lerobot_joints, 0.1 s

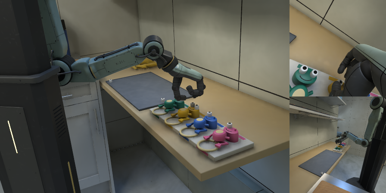R joints 76 -1 108 9 -67 -15, 245 -466 74, 1 -5 -100, 47 -88 5, 12, tips 22 34 129, 23 78 131, 8 52 90, -14 48 80. Torso joints 771. Base. Camera -778 -619 493, 89 29 -36, 28 -96 -8
{"j1.pos": 76.1, "j2.pos": -1.5, "j3.pos": 107.8, "j4.pos": 9.0, "j5.pos": -67.5, "j6.pos": -15.1, "grip.pos": 11, "thumb_x.pos": 22.2, "thumb_y.pos": 33.8, "thumb_z.pos": 128.9, "index_x.pos": 23.4, "index_y.pos": 77.9, "index_z.pos": 130.5, "middle_x.pos": 8.0, "middle_y.pos": 52.1, "middle_z.pos": 89.6, "ring_x.pos": -13.5, "ring_y.pos": 48.4, "ring_z.pos": 79.7, "t1.pos": 770.7, "forward.pos": 0.0, "left.pos": 0.0, "turn_left.pos": 0.0}

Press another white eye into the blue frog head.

{"j1.pos": 70.9, "j2.pos": -3.4, "j3.pos": 110.7, "j4.pos": 8.0, "j5.pos": -69.3, "j6.pos": -13.7, "grip.pos": 10, "thumb_x.pos": 22.2, "thumb_y.pos": 34.3, "thumb_z.pos": 128.9, "index_x.pos": 23.4, "index_y.pos": 77.7, "index_z.pos": 130.4, "middle_x.pos": 8.0, "middle_y.pos": 52.2, "middle_z.pos": 89.9, "ring_x.pos": -13.6, "ring_y.pos": 48.0, "ring_z.pos": 79.8, "t1.pos": 770.7, "forward.pos": 0.0, "left.pos": 0.0, "turn_left.pos": 0.0}
